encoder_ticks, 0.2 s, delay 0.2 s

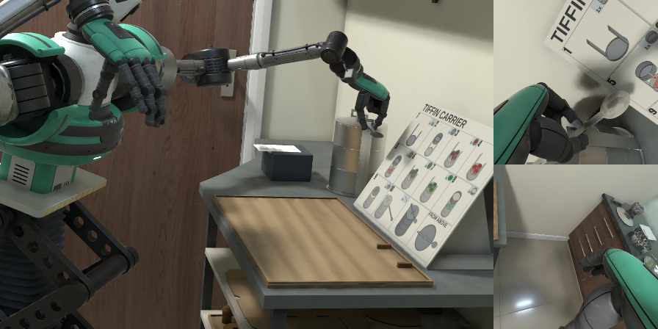R joints 119 100 -56 137 -81 102 -133, 327 -335 311, -1 0 -100, 98 -18 -1, 96, tips 15 -12 123, 21 106 124, 4 106 125, -13 107 122, -28 104 102. L joints 88 73 -62 90 49 -81 32, 582 520 190, -5 29 -96, -91 -40 -8, 2, tips 16 -34 124, 16 -58 126, 7 -45 63, -10 -43 56, -22 -42 51. Torso joints 185. Base. Camera 838 -1458 535, -26 94 -23, 95 29 8
3400,3184,1410,3606,1126,3210,531,96,15,-12,123,21,106,124,4,106,125,-13,107,122,-28,104,102,3052,2878,1348,3077,2605,1123,2417,2,16,-34,124,16,-58,126,7,-45,63,-10,-43,56,-22,-42,51,185,0,0,2048

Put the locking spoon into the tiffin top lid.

3400,3184,1410,3606,1126,3210,531,96,15,-12,123,21,106,124,4,106,125,-13,107,122,-28,104,102,3052,2878,1348,3077,2605,1123,2418,11,16,-28,124,15,-64,126,7,-44,70,-10,-41,62,-22,-40,55,185,0,0,2048
